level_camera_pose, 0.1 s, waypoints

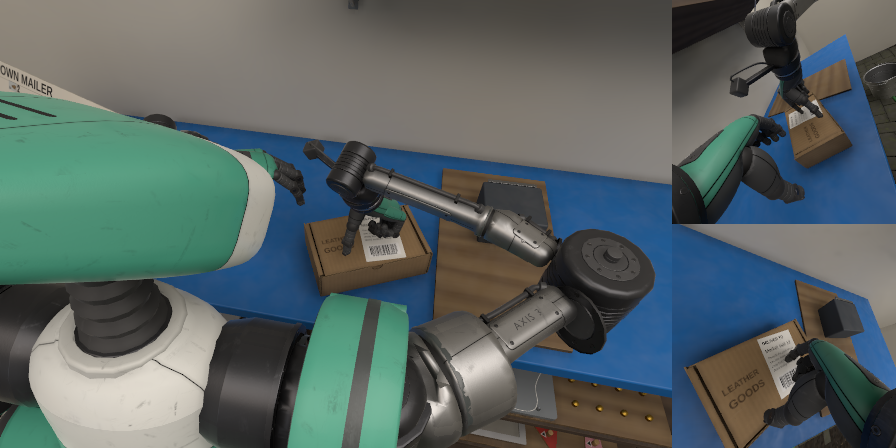R 55 624 521, -17 97 -15, 72 23 65, 55, tips 15 -1 124, 15 95 125, 6 43 74, -10 40 66, -21 39 59. L -110 553 535, 22 97 6, -93 23 -30, 80, tips 15 1 125, 21 -94 125, 4 -94 125, -13 -95 122, -27 -95 107. Base. Camera 1513, 0 74 67, 100 0 0
R514656380483597485572523565055t500500500i500500500m500500500r500500500l500500500 L472638384522597506407523470080t500500500i500500500m500500500r500500500l500500500 B500500500

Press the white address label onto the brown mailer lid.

R514653374482597484572524565054i501501499m500500498l499500500 L473638384522597506407523470080m499499501r500501500l500498499
